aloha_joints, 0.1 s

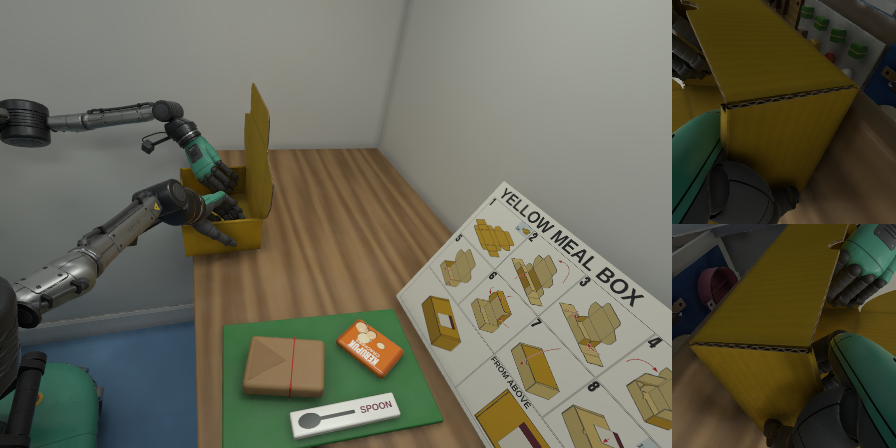R joints 91 33 -96 97 52 -35 -16, 601 8 834, 62 -9 -78, 11 99 -3, 24, tips 14 30 123, 21 70 125, 4 67 125, -13 66 122, -27 68 109. L joints 44 42 -27 91 72 -62 -94, 631 230 824, 68 8 -73, 7 98 17, 4, tips 13 -39 123, 21 -58 124, 5 -57 124, -13 -56 120, -27 -58 109. Torso joints 192. Base. Camera 500 -640 1350, 39 72 -58, 91 -39 13
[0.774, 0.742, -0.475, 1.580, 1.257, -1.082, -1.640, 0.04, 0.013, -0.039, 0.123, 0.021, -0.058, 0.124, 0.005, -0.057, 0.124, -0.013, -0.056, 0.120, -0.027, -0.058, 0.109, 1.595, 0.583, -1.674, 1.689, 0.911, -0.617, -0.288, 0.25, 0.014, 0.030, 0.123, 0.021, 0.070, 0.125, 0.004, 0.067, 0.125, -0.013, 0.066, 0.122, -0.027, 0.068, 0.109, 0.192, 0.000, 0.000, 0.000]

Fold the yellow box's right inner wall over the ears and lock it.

[0.761, 0.728, -0.485, 1.548, 1.265, -1.066, -1.684, 0.00, 0.019, -0.068, 0.109, 0.020, -0.046, 0.119, 0.004, -0.052, 0.122, -0.012, -0.055, 0.120, -0.027, -0.058, 0.109, 1.562, 0.617, -1.655, 1.692, 0.914, -0.538, -0.284, 0.07, 0.016, 0.041, 0.120, 0.021, 0.063, 0.123, 0.004, 0.063, 0.124, -0.013, 0.064, 0.122, -0.027, 0.067, 0.109, 0.191, 0.000, 0.000, 0.000]
